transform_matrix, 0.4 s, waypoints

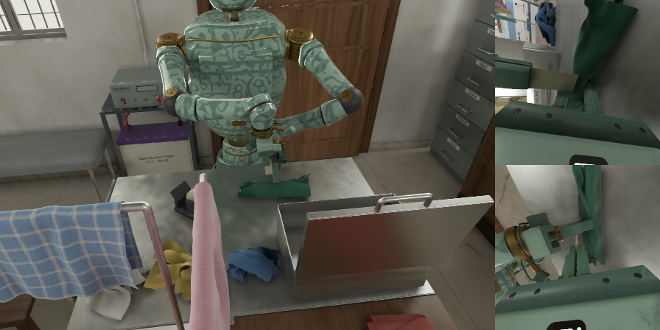R 469 91 113, -13 9 -99, 99 0 -13, 2. L 482 123 32, 89 1 -46, -46 1 -89, 25. Base. Camera 1381 25 769, -81 0 -59, 3 100 -3
right matrix: 0.008 0.991 -0.132 0.469 0.996 0.004 0.090 0.091 0.090 -0.132 -0.987 0.113; gripper: 0.002
left matrix: 0.003 -0.465 0.886 0.482 -1.000 0.006 0.007 0.123 -0.008 -0.886 -0.464 0.032; gripper: 0.025
base: 0.000 0.000 0.000

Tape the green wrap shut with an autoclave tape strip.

right matrix: 0.008 0.991 -0.132 0.469 0.996 0.004 0.091 0.091 0.091 -0.132 -0.987 0.103; gripper: 0.000
left matrix: 0.003 -0.464 0.886 0.482 -1.000 0.007 0.007 0.123 -0.009 -0.886 -0.464 0.032; gripper: 0.019
